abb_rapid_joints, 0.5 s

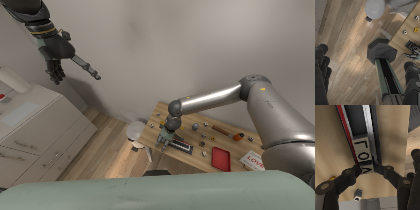R joints 81 25 -113 117 -63 -23 29, 384 -65 50, 7 10 -99, -85 53 -1, 18, tips 0 -19 144, 23 80 145, 0 17 146, -23 79 145. L joints -26 142 42 104 -80 44 -131, 488 301 464, 0 0 -100, 0 -100 0, 126, tips 0 76 145, 23 -74 147, 0 -74 147, -23 -74 147. Torso joints 828. Base. Camera 129 -2 728, 61 -3 -79, -4 -100 0
T_ROB_R: MoveAbsJ [81.3,25.5,-113.4,117.0,-62.7,-23.4,29.3], vmax, fine, tool0;
T_ROB_R: g_MoveTo 17.6;
T_ROB_R: Set_thumb [0.0,-18.6,144.1];
T_ROB_R: Set_index [23.0,79.8,144.6];
T_ROB_R: Set_middle [0.0,16.8,146.2];
T_ROB_R: Set_ring [-23.0,79.5,144.8];
T_ROB_L: MoveAbsJ [-26.4,141.9,41.9,103.7,-79.5,43.9,-131.2], vmax, fine, tool0;
T_ROB_L: g_MoveTo 126.1;
T_ROB_L: Set_thumb [0.0,75.7,144.9];
T_ROB_L: Set_index [23.0,-74.1,146.5];
T_ROB_L: Set_middle [0.0,-74.1,146.5];
T_ROB_L: Set_ring [-23.0,-74.1,146.5];
Set_torso [828.3];
Set_base [0.0,0.0,0.0];

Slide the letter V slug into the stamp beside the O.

T_ROB_R: MoveAbsJ [81.2,28.9,-114.4,120.3,-62.5,-25.1,28.6], vmax, fine, tool0;
T_ROB_R: g_MoveTo 2.6;
T_ROB_R: Set_thumb [0.0,-13.8,142.7];
T_ROB_R: Set_index [23.0,80.3,144.3];
T_ROB_R: Set_middle [0.0,8.3,143.1];
T_ROB_R: Set_ring [-23.0,80.0,144.4];
Set_base [0.1,0.1,0.0];
